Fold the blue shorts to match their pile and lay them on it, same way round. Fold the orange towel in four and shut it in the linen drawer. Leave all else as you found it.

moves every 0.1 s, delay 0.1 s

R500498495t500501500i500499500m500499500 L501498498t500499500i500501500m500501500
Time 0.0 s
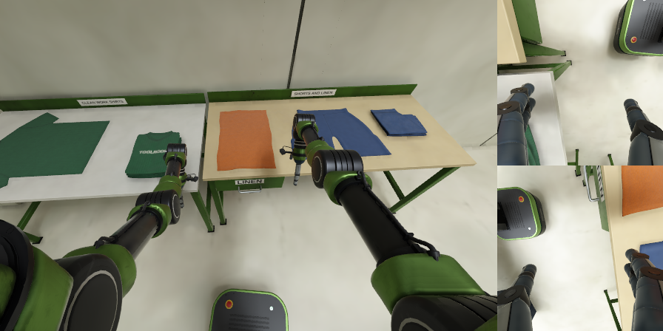C553 R557692388500600500508500600126t500425646i512574647m488574647e558605324 L423720374500600500492500400126t500575645i512426647m488426647e438634311 E504553

R497501496501501500500t500509500i500491500m500491500 L500498500501499500500t500491500i500509500m500509500
R492505496502501499500t500512500i500488500m500488500 L498497503503496501500t500488500i500512500m500512500
R483511496505502498500t500511500i500489500m500489500 L496496508505493502500t500489500i500511500m500511500
R475516494507504497500t500510499i500490499m500490499 L494495512507490502500t500489500i500511500m500511500
R468521492509505496500t500511500i500489500m500489500 L493494515509487503500t500489500i500511500m500511500
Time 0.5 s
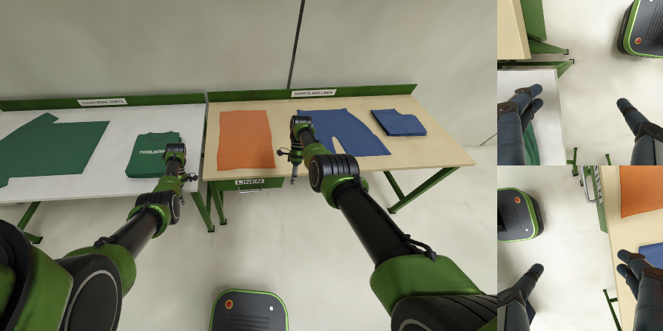C553 R551695388502600504510496599104t500439646i512560647m488560647e555613320 L422719377498600505499505400105t500562646i512440647m488440647e437634311 E504553

R464523492510506496500t500511500i500489500m500489500 L492492516511485504500t500489500i500511500m500511500
R461525491511506497500t500512500i500488500m500488500 L492492515512483504500t500489500i500511500m500511500
R460526491511507497500t500511500i500489500m500489500 L491491515511482503500t500489500i500511500m500511500
R460525488511507498500t500511500i500489500m500489500 L491492514510482502500t500489500i500511500m500511500
R460523486510508499500t500503500i500498500m500498500 L491491514510482502500t500499500i500501500m500501500
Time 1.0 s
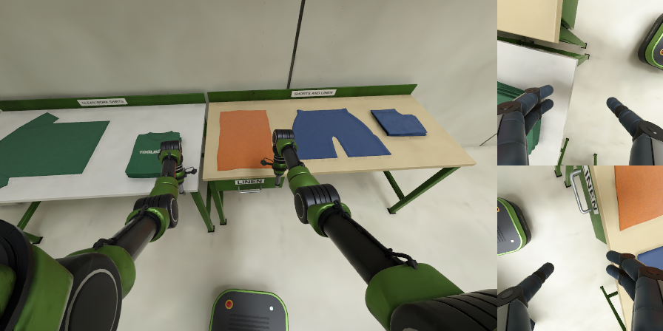C553 R535706386509598519519480596071t500455646i512543647m488543647e547628309 L418716385490598519523521405072t500545646i512456647m488456647e436636308 E504553

R461522484510508500500t500513498i500490499m500490499 L491491512510482501500t500492499i500507499m500507499
R462520481510509500500t500502500i500498500m500498500 L492491510510481501500t500496500i500504500m500504500
R462519478509509501500t500513498i500490499m500490499 L492491508509481500500t500492499i500506499m500506499
R463517475509509502500t500498500i500500501m500500501 L492492506508481500500t500481496i500515498m500515498
R464516473508509503500t500498500i500501500m500501500 L492491505508481499500t500494500i500504500m500504500
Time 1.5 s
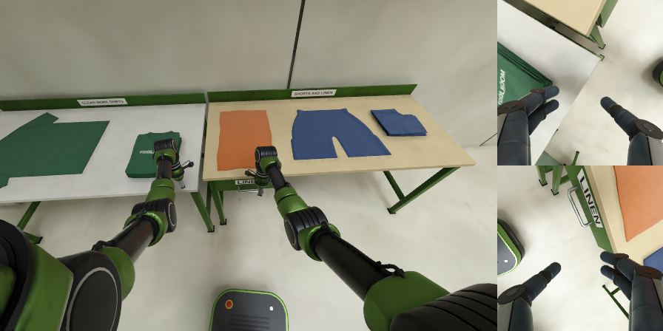C553 R518715378512594531532467589052t500466645i512535646m488535646e541639295 L414713390482594528548533419053t500535645i512464646m488464646e435639305 E504553

R466514470508509503500t500495501i500503500m500503500 L493492504508480499500t500504501i500498501m500498501
R468512468507509504500i500501500m500501500 L494492502507480498500
R469511465507509505500 L495493501506480498500
R470509463506510506500 L495493500506480497500i500498500m500498500
R472508461506510506500 L496494499506480497500
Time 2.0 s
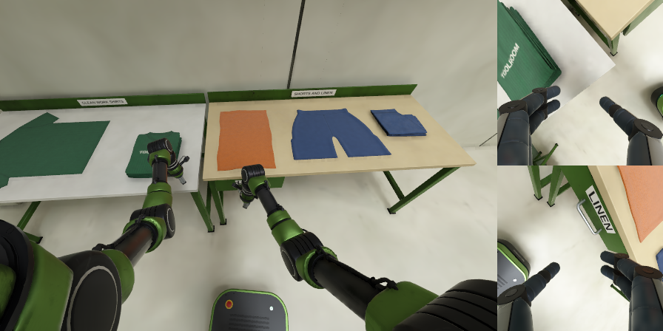C553 R503721365512591539546460579059t500461646i512538647m488538647e540649279 L411710392476592531571539441058t500538646i512463647m488463647e434641302 E504553

R474505460505510506500 L496495497505480496500
R475504458504510507500 L497495497505480495500
R477502456503510508500 L497496495504480494500
R479502455503510508500 L499497494503480494500
R481500453502509508500 L500497493503481494500
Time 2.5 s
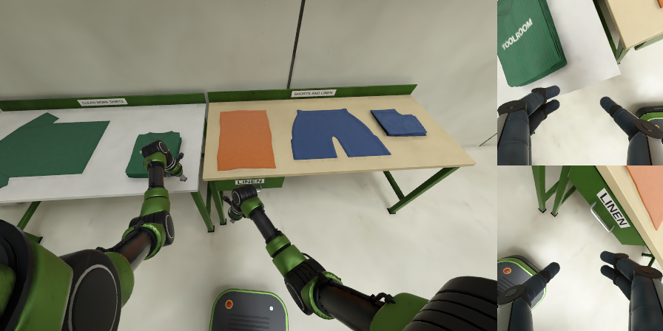C553 R492723347510590543561461568059t500461646i512538647m488538647e544656262 L409708391473592529588536468059t500538646i512462647m488462647e433644297 E504553

R483498452501509509500 L501497492502481494500
R485496451500509510500 L501498491502481493500
R487494451500510510500 L502498491502481492500
R489493450499510510500 L503499490501481492500
R491491450498509510500 L504500489501481491500
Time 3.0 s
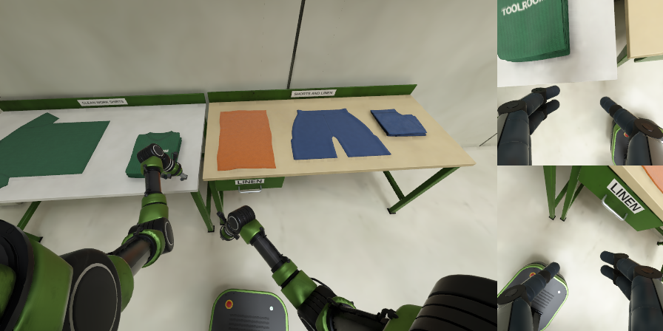C553 R485721327504590543576469558059t500461646i512538647m488538647e552659247 L409708388476594524596526496059t500538646i512462647m488462647e433647293 E504553

R493489449497508510500 L505500488500481491500
R494487449496508511500 L506500487500481490500
R496485449496508511500 L508500487499482490500
R497483450495508511500 L508501488499482489500
R499483452494508510500 L509501487499483489500
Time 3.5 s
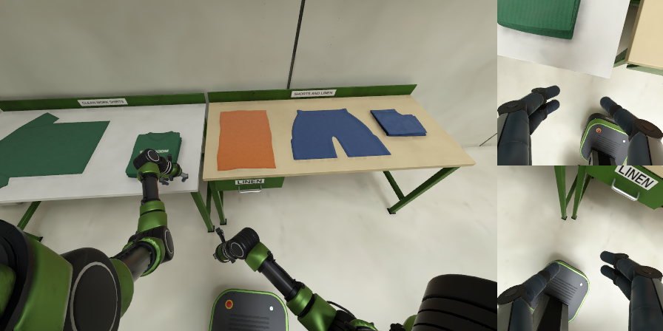C553 R482716305494592538586485549059t500461646i512538647m488538647e564659234 L412709383484597517597512523059t500539646i512462647m488462647e434650288 E504553

R500483455494507510500 L508501488499484490500
R501484462494506508500 L508501489499487492500
R501486470496504507500 L507501491499490493500
R501491481497503505500 L505500495499494495500
R501495489
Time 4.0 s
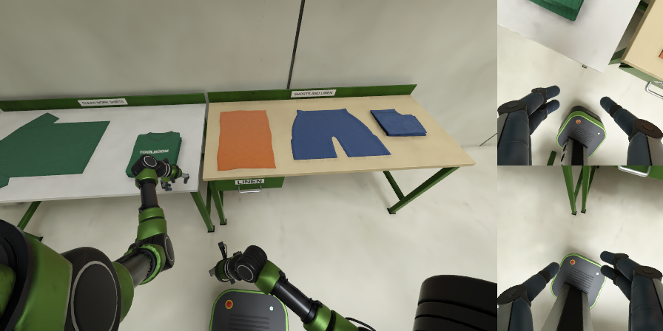C553 R481709290486594532591499542059t500461646i512538647m488538647e574658228 L415709379494599514591500541059t500539646i512462647m488462647e434652284 E504553

hold
hold
hold
hold
R501500499 L501499498
L501498497
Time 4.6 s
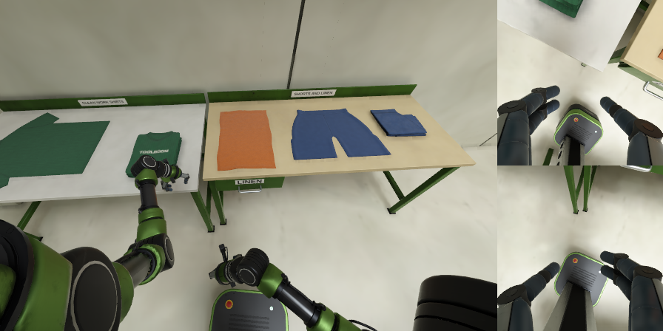C553 R481709288486594531591500542059t500461646i512538647m488538647e575657227 L415710379494599513591500542059t500539646i512462647m488462647e434652284 E504553

R501500498
R501499498 L501498498
hold
hold
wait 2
B504498498
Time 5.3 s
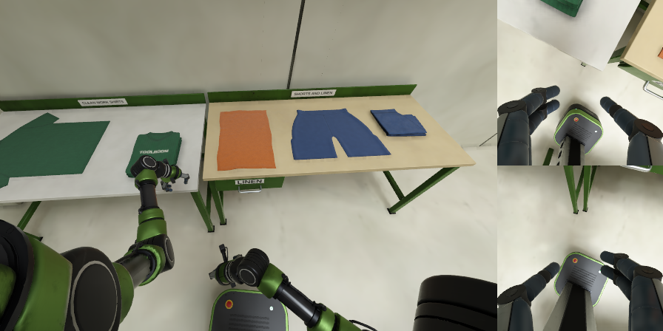C553 R482709288486594531591500542059t500461646i512538647m488538647e575657227 L415709378494599513591500542059t500539646i512462647m488462647e434652283 E504553

B510495495
B517491492
B523488489
B529484486
B535481483
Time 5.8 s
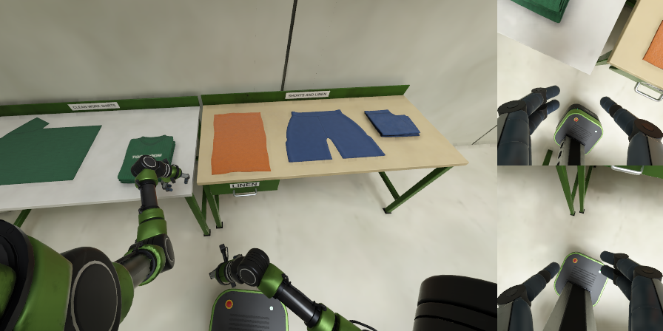C553 R482709289486594531591500542059t500461646i512538647m488538647e576657228 L416709379494599513591500542059t500539646i512462647m488462647e435652284 E504553

B540479480
B544477477
B548474476
B552472474
B555470473
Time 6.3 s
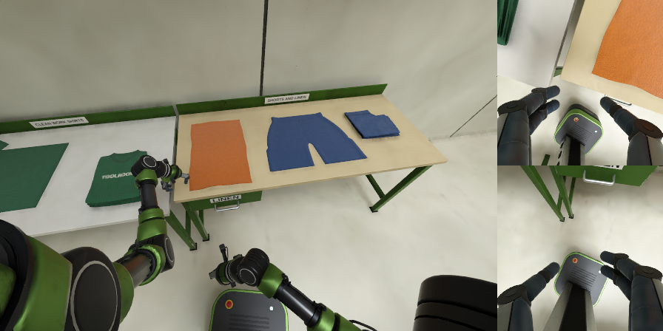C553 R482709289486594531591500542059t500461646i512538647m488538647e576657228 L416709379494599513591500542059t500539646i512462647m488462647e435652284 E504553

R502500500 B557469471
B559468471
B559467470
B559467470
B559468470
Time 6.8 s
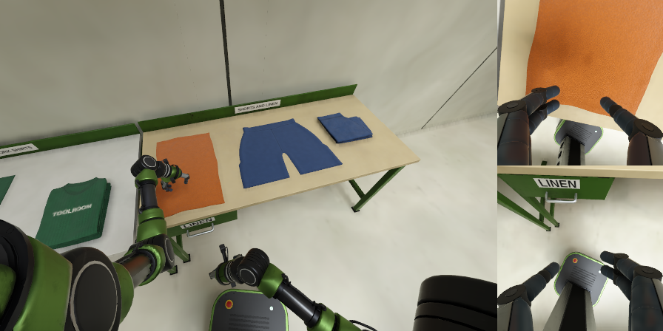C553 R482709288486594531591500542059t500461646i512538647m488538647e574657224 L415709378494599513591500542059t500539646i512462647m488462647e432652279 E504553

B558469471
B555470472
B552471474
B549473476
B546476477
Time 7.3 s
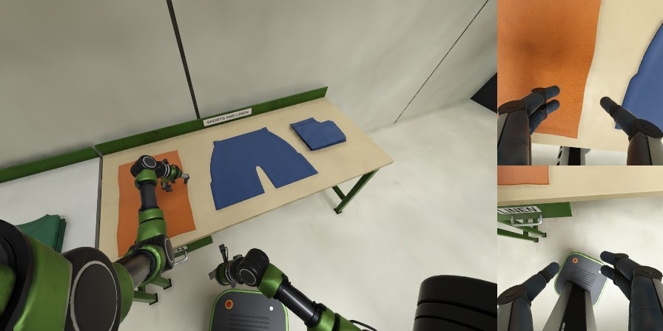C553 R481709288486594531591500542059t500461646i512538647m488538647e575657226 L415709378494599513591500542059t500539646i512462647m488462647e434652282 E504553

B541478479
B536481482
B530484485
B524487488
B518490491
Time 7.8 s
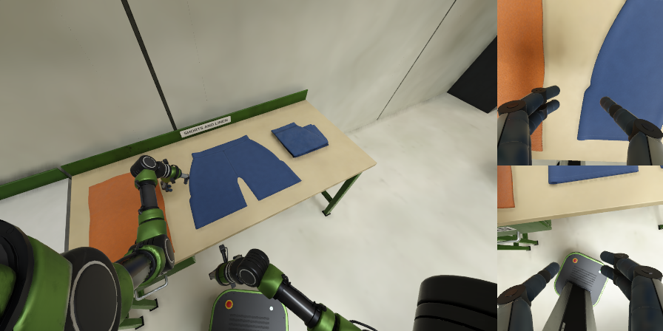C553 R481709287486594531591500542059t500461646i512538647m488538647e575657226 L415709377494599513591500542059t500539646i512462647m488462647e434652282 E504553

B512494494
hold
hold
hold
hold
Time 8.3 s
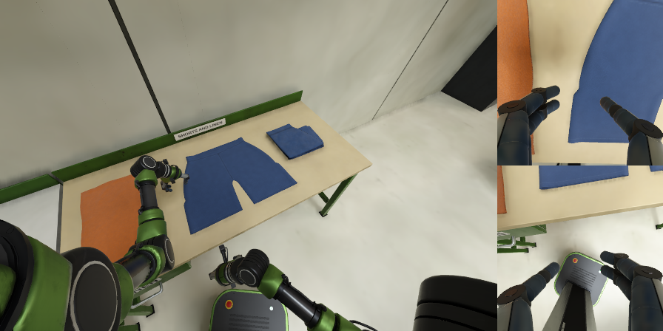C553 R482709288486594531591500542059t500461646i512538647m488538647e576657227 L415709378494599513591500542059t500539646i512462647m488462647e434652283 E504553

hold
hold
hold
hold
hold
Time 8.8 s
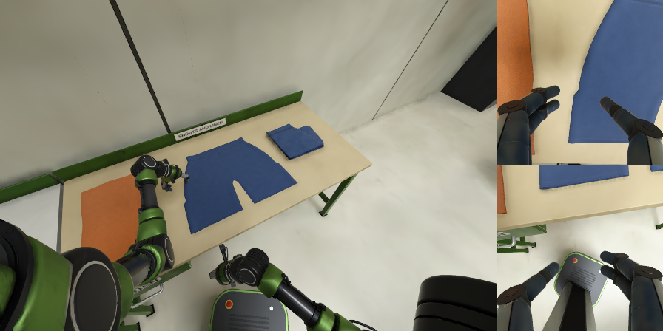C553 R481709288486594531591500542059t500461646i512538647m488538647e575657227 L415709378494599513591500542059t500539646i512462647m488462647e434652283 E504553

hold
hold
hold
hold
B502500500
B508501500
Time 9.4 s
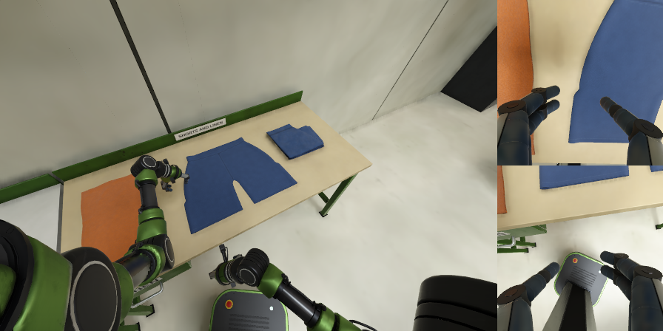C553 R482709288486594531591500542059t500461646i512538647m488538647e575657227 L415709379494599513591500542059t500539646i512462647m488462647e434652284 E504553

B518503500
B529506500
B539507500
B546508500
B551509501
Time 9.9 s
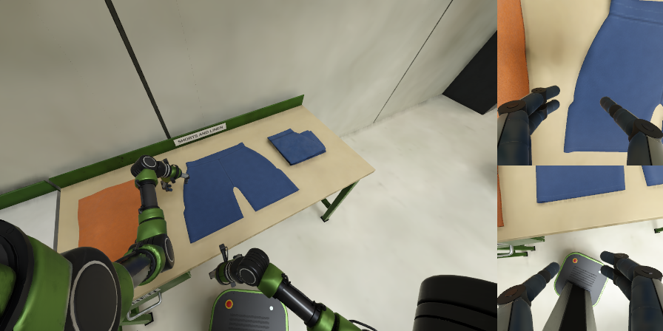C553 R482709289486594531591500542059t500461646i512538647m488538647e575657228 L415709379494599513591500542059t500539646i512462647m488462647e434652285 E504553

B553510501
B554510500
B552509500
B548509501
B541508501
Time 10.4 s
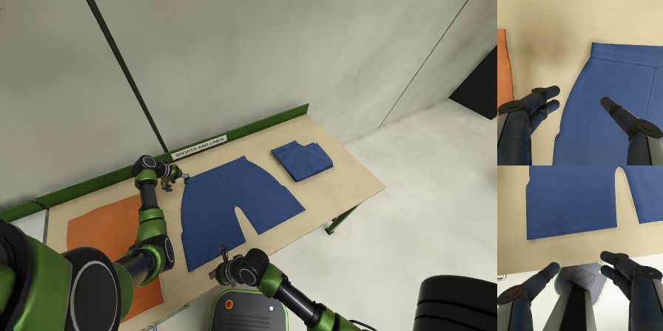C553 R482709288486594531591500542059t500461646i512538647m488538647e575657226 L415709378494599513591500542059t500539646i512462647m488462647e434652282 E504553

B534506500
B525504500
B514502500
hold
hold
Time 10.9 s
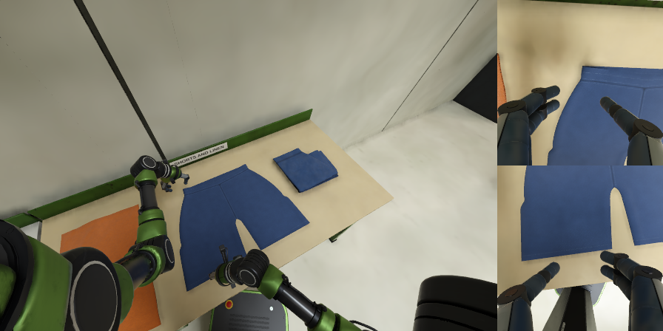C553 R482709287486594531591500542059t500461646i512538647m488538647e576657225 L415710377494599513591500542059t500539646i512462647m488462647e435652281 E504553

hold
hold
hold
hold
hold
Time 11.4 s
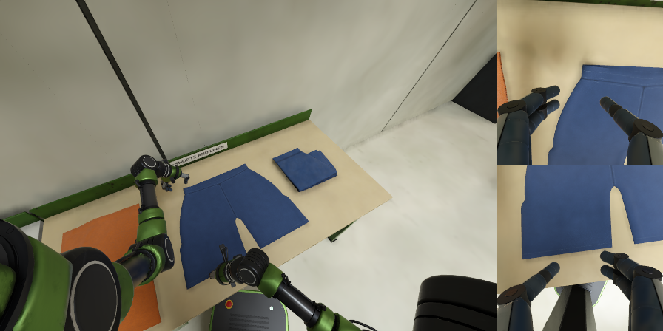C553 R482709288486594531591500542059t500461646i512538647m488538647e575657227 L415709379494599513591500542059t500539646i512462647m488462647e434652284 E504553

hold
hold
hold
hold
hold
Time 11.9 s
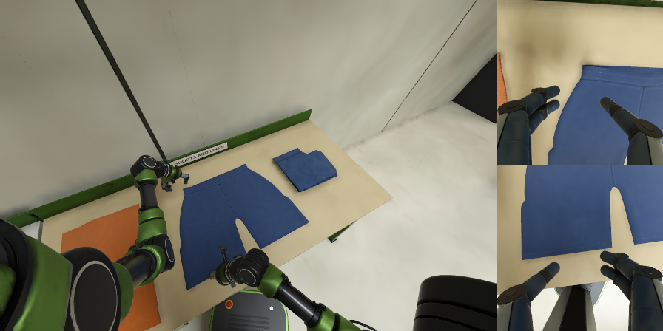C553 R482709288486594531591500542059t500461646i512538647m488538647e575657228 L415709379494599513591500542059t500539646i512462647m488462647e434652284 E504553

hold
R501503499e500504500 L501503499e500504500
R501510499e500511500 L501510498e500511500
R501516498e500517500 L501516498e500517500
R500518499e500519500 L500517499e500518501
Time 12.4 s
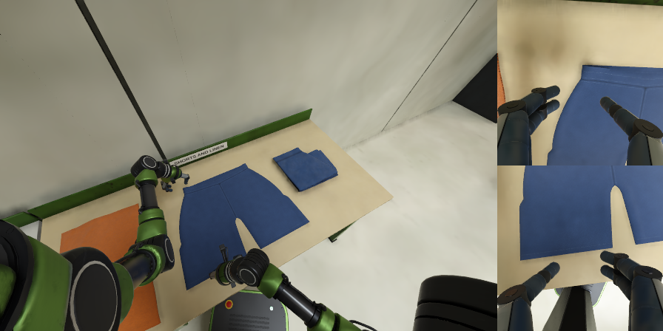C553 R482709288486594531591500542059t500461646i512538647m488538647e575657227 L415709378494599513591500542059t500539646i512462647m488462647e434652283 E504553

R500512499e500513500 L500511499e500513501
hold
hold
hold
R495503498t500502500i500498500m500498500 L502501500t500498500i500502500m500502500
R489507498499500499500t500505500i500495500m500495500 L502504501t500495500i500505500m500505500
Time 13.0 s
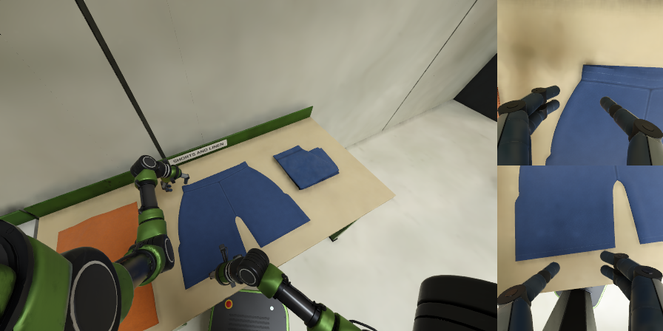C553 R481709288486594531591500542059t500461646i512538647m488538647e575657227 L415709378494599513591500542059t500538646i512462647m488462647e434652283 E504553

R479511498497499499500 L503507503499499500500
R472515498496499498500t500505500i500495500m500495500 L504510505t500495500i500505500m500505500
R465518498496499498500t500507499i500495499m500495499 L505512507499499499500t500493499i500505499m500505499
R461520497495499498500t500502500i500498500m500498500 L506514507499499499500t500498500i500502500m500502500
R459520496495499498500 L506515508
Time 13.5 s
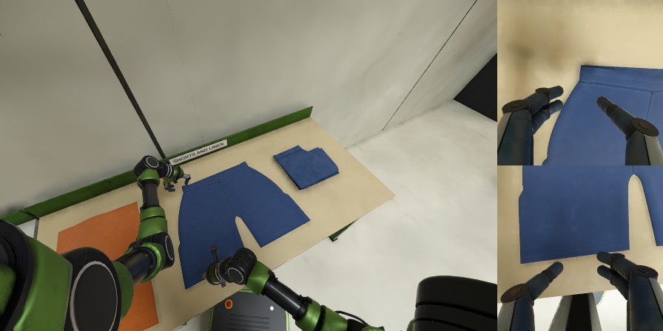C553 R471715288488596527591499542045t500469645i512531646m488531646e565659235 L416713380495599512591500542045t500531645i512469646m488469646e434651286 E504553

R458520496494498498500 L507517508499499500500
R458520496493498497500 L508519509499498500500
R459520496492498497500 L508521511498498499500
R461519496492499496500 L509522512
R464517497492499496500 L508522512498499499500
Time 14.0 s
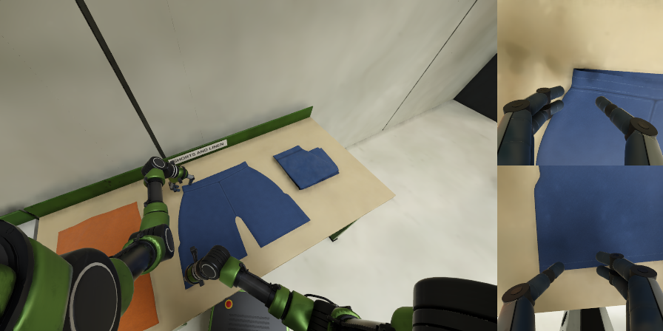C553 R452725286492598517589500545046t500468646i512531647m488531647e547659246 L419722385496599509590500545046t500532646i512469647m488469647e433647293 E504553

R471512497493499497500 L508519509
R479508497494499498500 L506515507499499500500
R488504498496499499500 L505509504500499500500
hold
hold
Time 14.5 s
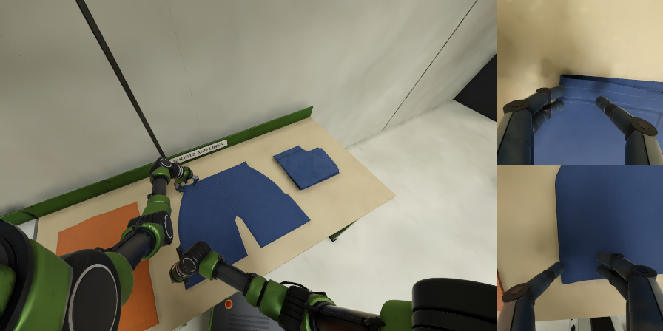C553 R442729285496600508589500546046t500468646i512531647m488531647e536656251 L422730389496600507589500546046t500532646i512469647m488469647e433643299 E504553

R501500499
hold
hold
R501503499 L501503499
R502507500 L502506500
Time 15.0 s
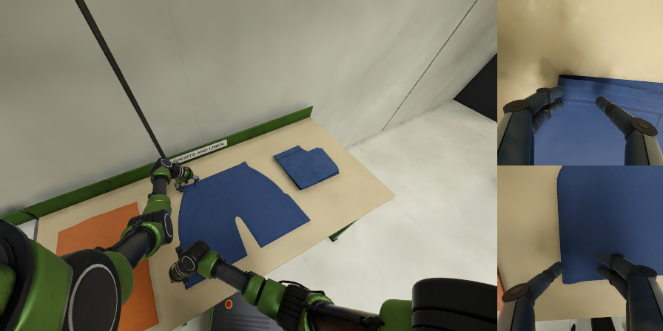C553 R442730285496600507589500546046t500468646i512531647m488531647e535656251 L422730389496600507589500546046t500532646i512469647m488469647e433643299 E504553

R503510500 L503509500
R503510500 L503509500
R502507499 L502506499
hold
R501501499
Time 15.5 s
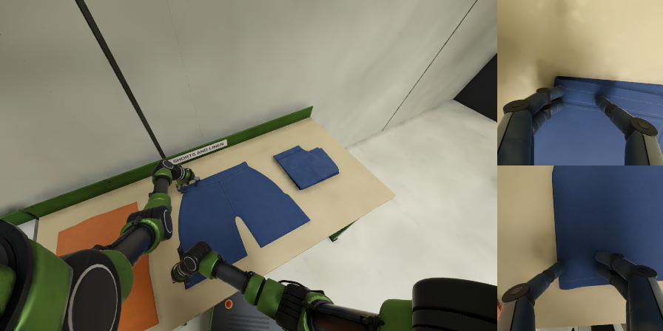C553 R442734285496600507589500546046t500468646i512531647m488531647e535656251 L423733389496600507589500546046t500532646i512469647m488469647e432641301 E504553

hold
hold
R501502499 L501502499
R501504499 L501504499
hold
hold
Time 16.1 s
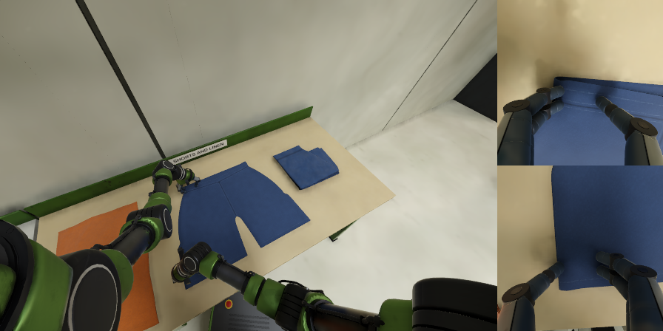C553 R442734286496600508589500546046t500468646i512531647m488531647e534656252 L423734389496600507589500546046t500532646i512469647m488469647e432641303 E504553

hold
R501504499 L501504499t500501500
R501505499 L501505499
R502506499 L501505498m500501500
Rm500499501 Lt500501500i500501500
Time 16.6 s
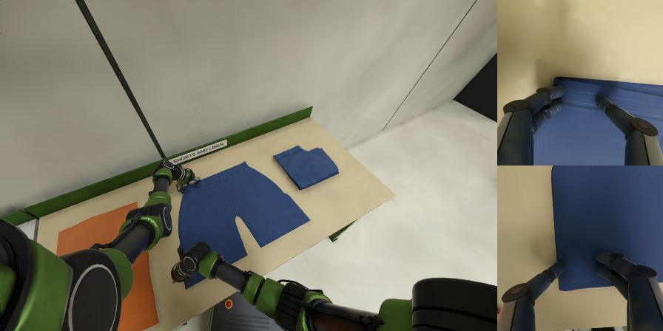C553 R442735286497600508589499546046t500468646i512531647m488532646e533656253 L422734390496600507589500546046t500532646i512469647m488468646e431640304 E504553

Lm500501501
L501505499
R501505499
Lt500502500i500501499
Rm500499502 L501505498
R501504499t500505500i500495500m500496501 L501504498t500496500i500505500m500504501
R501502499 L501503498
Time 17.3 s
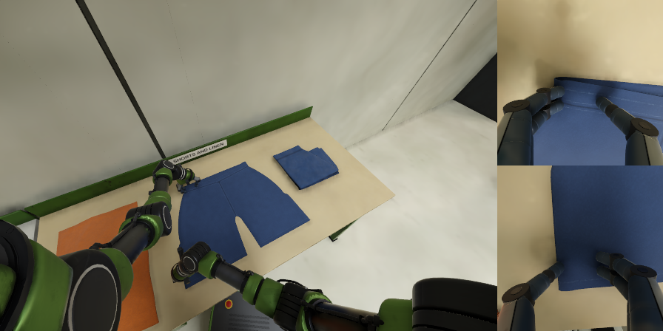C553 R442735286497600508589499546046t500468646i512531647m488531646e533656253 L422734390496600507589501546046t500532645i512469646m488469646e431640305 E504553

R502502499t500505500i500495500 L502502498
R503502500t500505500i500495500m500496501 L503502499t500495500i500505500m500504500
R504502500t500505500i500495500m500496501 L503502499i500505500m500505500
R504502500t500505500i500494500m500496501 L504502499t500495500i500505500
R504502500t500505500i500494500m500496501 L504502500t500495500i500505500
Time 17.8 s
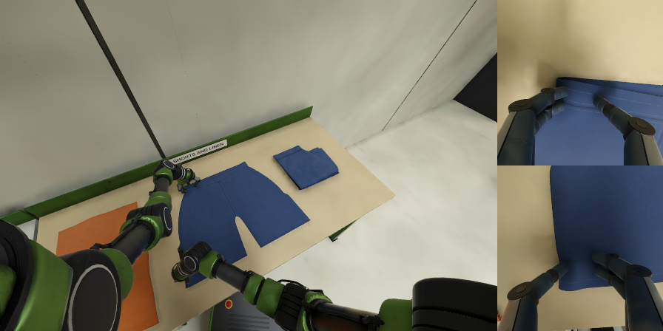C553 R443734286497600508589499546033t500476646i512524647m488527646e534656252 L423734390496600507589500546036t500527645i512476647m488472646e432640304 E504553

R505502500t500505500i500494500m500496500 L504502500i500505500m500504501
R505502500t500505500i500494500m500495500 L504502500t500495500i500505500
R505502501t500505500i500494500m500495500 L504502500t500495500i500505500m500504501
R505502501t500505500i500494500 L505502500t500495500i500505500m500504500
R505502501t500505500i500494500m500496501 L505502500t500495500i500505500m500505500
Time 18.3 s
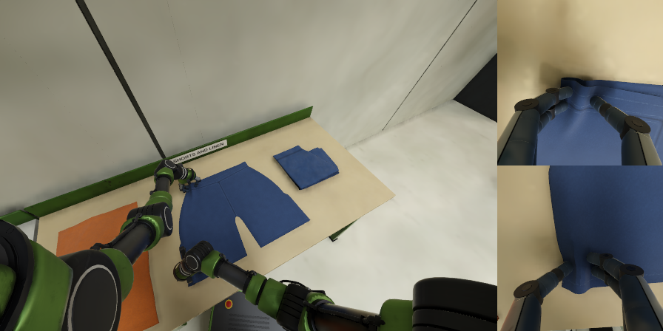C553 R444734287496600508589500546020t500482646i512516647m488522646e536656252 L424734391496600507589500546026t500522646i512482647m488476646e432640304 E504553

R504502500t500506500i500494500m500496501 L505502500t500495500i500506500
R504502500t500506500i500494500m500496501 L505502500t500495500i500506500m500504501
R505502500t500506499i500493499m500496500 L505502500t500495500i500506500m500504501
R505502500t500506499i500493499m500496500 L504502500t500495500i500506499m500504500
R504502500t500506499i500493499m500496500 L504502500t500495500i500507499m500505500
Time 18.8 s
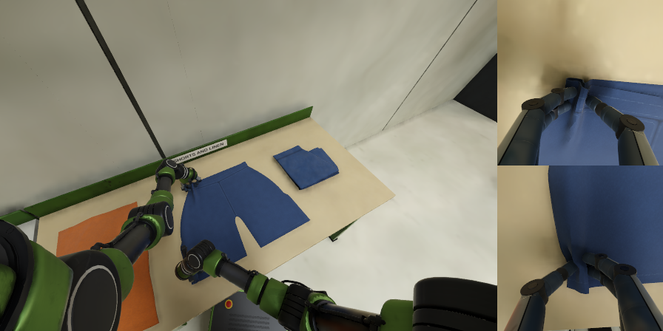C553 R445734288496600508589500546007t500488646i512510648m488516646e537657252 L426734391496600507589500546013t500515646i512489647m488481647e433640305 E504553

Rt500501500i500492499m500496501 Lt500494500i500506499m500505500
Rt500501499i500497498m500496500 Lt500494500i500506500
Ri500497498m500495500 L501502498t500494500i500506500m500504501
Rm500494500 Lt500499499i500507499m500505500
Li500505499m500506500
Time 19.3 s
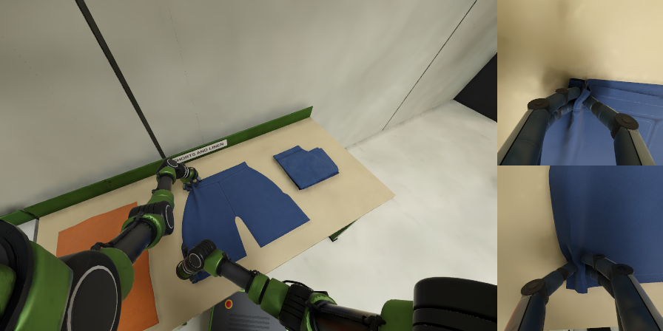C553 R446734288496600508589500546006t500488646i512509648m488512647e537657252 L426734392496600507589500546006t500512647i512493648m488485647e433640305 E504553

Rt500506498i500494498m500496499 Li500503498m500507499
Rt500516493i500486494m500490495
Rt500524487i500480490m500483491 Lt500494497i500507497m500504498
Rt500524486i500478489m500481491 Lt500484493i500514494m500510496
Rm500483492 Lt500476487i500521489m500517492
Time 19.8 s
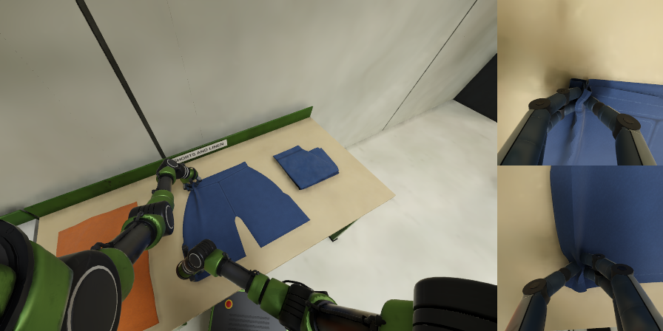C553 R446734288496600508589500546000t500493644i512508647m488508645e537657252 L426734392496600507589500546004t500513645i512494647m488489646e433640305 E504553

Lt500474485i500523488m500519491
Lm500517492
Lt500475486
hold
R502501498
R503498499 L500500498
R504494499501500501500 L501498498
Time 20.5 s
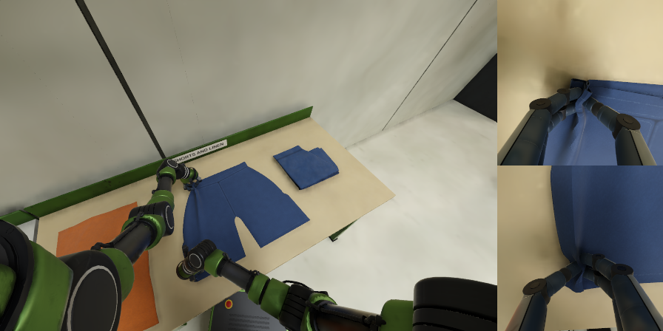C553 R446734288496600508589500546000t500494643i512507647m488508645e537657251 L427734391496600507589500546001t500511645i512494647m488492645e433640304 E504553

R506487500502500503500 L501494498
R508481501502500504500 L502491499500500501500
R510477503503500505500 L503488499
R512475504503501505500 L503487499499500501500
R513474504503501505500 L504487499
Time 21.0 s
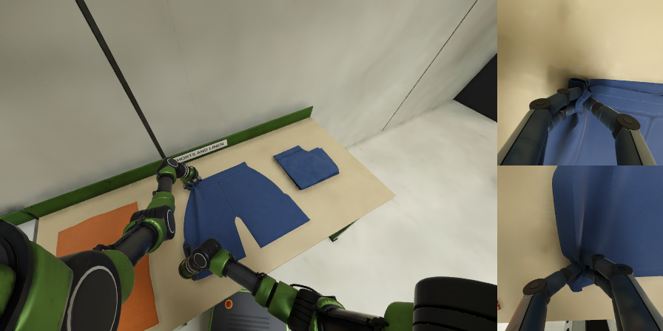C553 R450725289490599511589504546000t500494643i512507647m488508645e544658248 L427731391495600507589501546000t500511645i512494647m488492645e435642301 E504553

R514474505503500505500 L504487500499500501500
R515475505504500505500 L505488500
R516476506504500505500 L505488500500500501500
R516476506504501506500 L506489500500500501500
R517477506503501506500 L506489500
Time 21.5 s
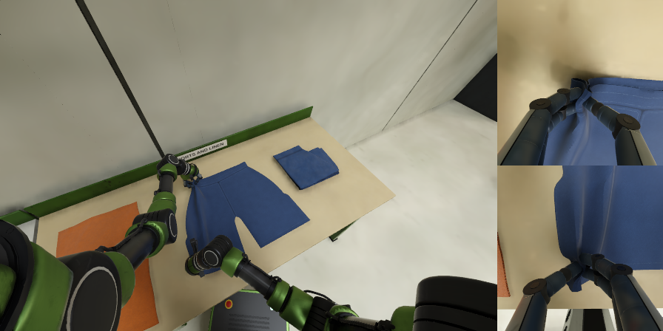C553 R455716292483597516589508546000t500494643i512507647m488508645e553660243 L429726391494600506589502546000t500511645i512494647m488493645e436644299 E504553

R518477506502501507500 L506489500500500502500
R519478507501502507500 L506490500500500503500
R520479508501502508500 L507491500499500504500
R520479508501502508500 L508491501499500504500
R521480508501502508500 L508491501499500504500
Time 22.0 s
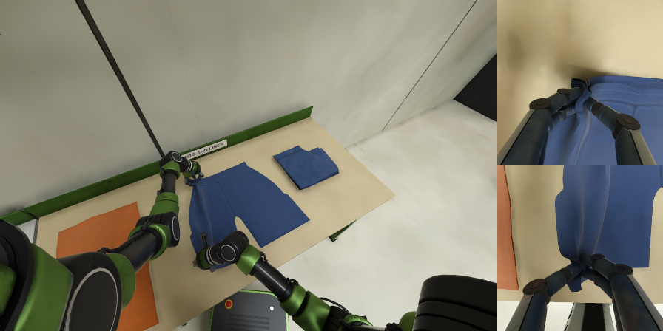C553 R464705296471594519588518544000t500494643i512507647m488507645e561660238 L432722392489599505589507546000t500511645i512494647m488493645e438645298 E504553

R521481508501502508500 L508491501500500503500
R522482508501502507500 L508492501500500503500
R522483508501502507500 L509493501500500503500
R523483508501503507500 L509493501499500503500
R523484509501503507500 L509493501499500503500
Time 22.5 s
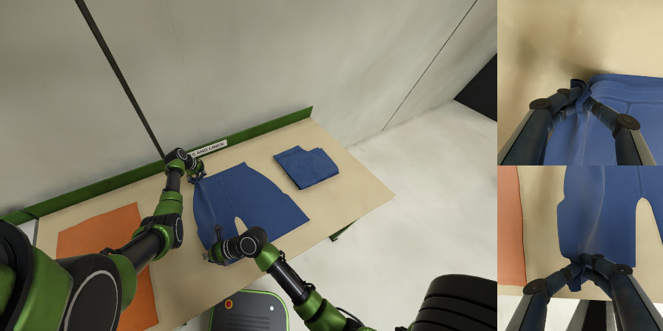C553 R472698300462590521587527541000t500494643i512507647m488507645e566659231 L435720393485599504588511546000t500511645i512494647m488493645e440645298 E504553

R522485508501502506500 L509493501500500503500
R520487507501501506500 L508494501500500503500
R516489505500501505500 L506496500
R512492504500501503500 L505496500
R507495502500501502500 L503497500500501501500
